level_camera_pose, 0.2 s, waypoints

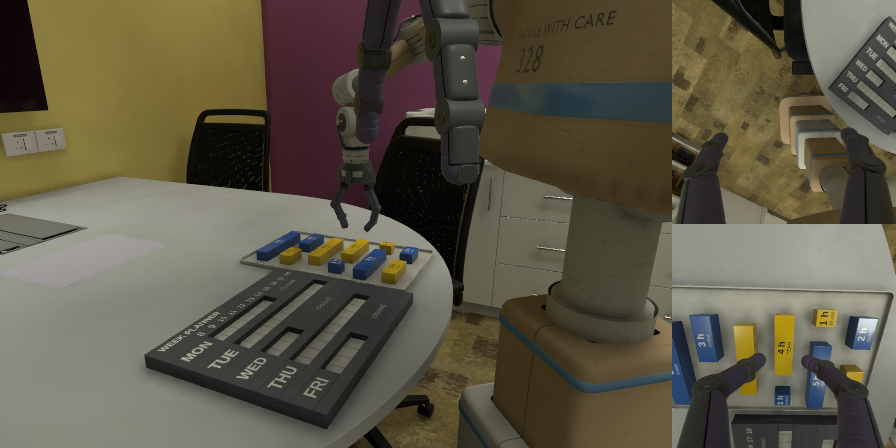R 43 316 1019, 1 100 0, 89 -1 -45, 41, tips 0 -29 146, 0 28 147. L 39 30 272, 0 100 0, -21 0 98, 126, tips 0 75 146, 0 -74 147. Base. Camera 399, 0 30 96, 100 1 0
R511579505501600500589499455041t500500500i500500500 L510507318500600500479500598126t500500500i500500500 B500500500

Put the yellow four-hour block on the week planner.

R511581505500600500590500456041t500500501
